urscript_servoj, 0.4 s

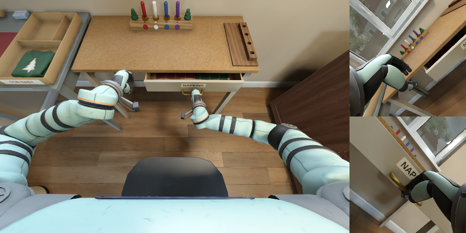R joints 44 35 -72 94 -15 -79 124, 548 -101 663, 58 0 -81, 81 1 58, 0, tips 12 35 103, 17 40 103, 4 38 103. L joints 40 54 -39 144 44 -112 104, 462 169 863, 34 0 -94, -94 2 -34, 27, tips 13 -19 104, 18 -59 105, 3 -59 105. Torso joints 168. Base. Head 0 55. Camera 176 0 1256, 37 0 -93, 0 -100 0
servoj([0.7737, 0.6046, -1.2570, 1.6441, -0.2537, -1.3844, 2.1640]) # right
rq_move(255) # right
set_thumb([0.012, 0.035, 0.103]) # right
set_index([0.017, 0.040, 0.103]) # right
set_middle([0.004, 0.038, 0.103]) # right
servoj([0.6915, 0.9403, -0.6894, 2.5072, 0.7660, -1.9520, 1.8215]) # left
rq_move(170) # left
set_thumb([0.013, -0.019, 0.104]) # left
set_index([0.018, -0.059, 0.105]) # left
set_middle([0.003, -0.059, 0.105]) # left
set_torso([0.168])
set_base([0.000, 0.000, 0.0000])
set_head([0.0015, 0.9606])

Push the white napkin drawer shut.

servoj([0.8239, 0.5802, -1.2414, 1.5530, -0.2498, -1.3193, 2.1480]) # right
set_thumb([0.017, 0.062, 0.088]) # right
set_index([0.016, 0.026, 0.095]) # right
set_middle([0.004, 0.032, 0.099]) # right
servoj([0.6902, 0.9412, -0.6900, 2.5071, 0.7640, -1.9495, 1.8211]) # left
rq_move(169) # left
set_index([0.018, -0.059, 0.104]) # left
set_middle([0.003, -0.058, 0.105]) # left
set_base([0.000, 0.000, -0.0001])
